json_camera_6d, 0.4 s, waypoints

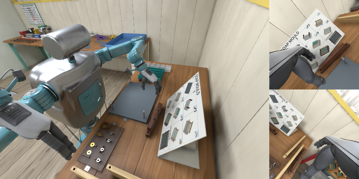R -209 138 319, 7 78 63, 92 19 -33, 96, tips 15 -12 123, 21 106 124, 4 106 125. L 95 4 755, 6 77 63, -86 -28 43, 74, tips 15 -2 124, 21 -91 126, 4 -92 125. Base. Camera 660, -7 -78 -63
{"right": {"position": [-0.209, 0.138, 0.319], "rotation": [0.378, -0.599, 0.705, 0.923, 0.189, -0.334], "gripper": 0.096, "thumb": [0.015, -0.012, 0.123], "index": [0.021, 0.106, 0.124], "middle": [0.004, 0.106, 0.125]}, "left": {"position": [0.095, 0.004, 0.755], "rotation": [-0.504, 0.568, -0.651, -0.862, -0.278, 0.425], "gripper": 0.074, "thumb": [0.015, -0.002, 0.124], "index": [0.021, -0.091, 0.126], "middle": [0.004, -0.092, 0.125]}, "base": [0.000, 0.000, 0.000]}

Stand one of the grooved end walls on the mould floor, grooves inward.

{"right": {"position": [-0.209, 0.138, 0.319], "rotation": [0.378, -0.600, 0.705, 0.923, 0.189, -0.334], "gripper": 0.096, "thumb": [0.015, -0.012, 0.123], "index": [0.021, 0.106, 0.124], "middle": [0.004, 0.106, 0.125]}, "left": {"position": [0.119, 0.090, 0.726], "rotation": [-0.459, 0.585, -0.668, -0.886, -0.240, 0.398], "gripper": 0.051, "thumb": [0.016, -0.020, 0.123], "index": [0.021, -0.078, 0.125], "middle": [0.004, -0.082, 0.125]}, "base": [0.000, 0.000, 0.000]}
